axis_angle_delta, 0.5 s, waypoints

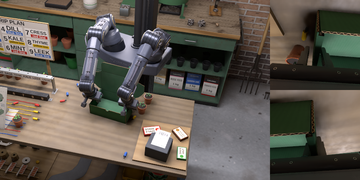R 508 -1 851, -47 -4 -88, 11 -99 -2, 9. L 487 223 863, -41 -4 -91, 11 -99 0, 30. Base. Camera 1687 819 2160, -69 -33 -65, -46 89 4

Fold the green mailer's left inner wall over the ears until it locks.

right position: -0.1 0.0 -0.1; rotation: 0.47 0.87 0.11 0.4; gripper: 0.0
left position: 1.1 3.0 9.9; rotation: -0.37 -0.81 -0.46 9.7; gripper: 8.4
base: 0.0 0.0 0.0
